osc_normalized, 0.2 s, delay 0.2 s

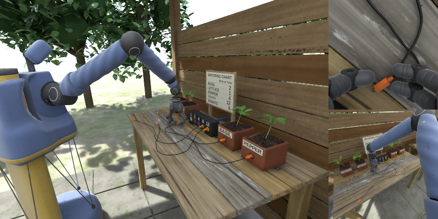R 545 -792 11, 0 1 -100, 6 100 1, 25, tips 0 -25 159, 15 23 160, -15 23 160. Base. Camera -627 -1304 524, 85 44 -29, 44 -89 -7

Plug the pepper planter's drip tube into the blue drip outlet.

[0.015, -0.015, 0.074, 0.002, 0.000, -0.196, 0.66, 0.000, 0.000, 0.000, 0.000, 0.000, 0.000, 0.000, 0.000, 0.000, 0.000, 0.000, 0.000]
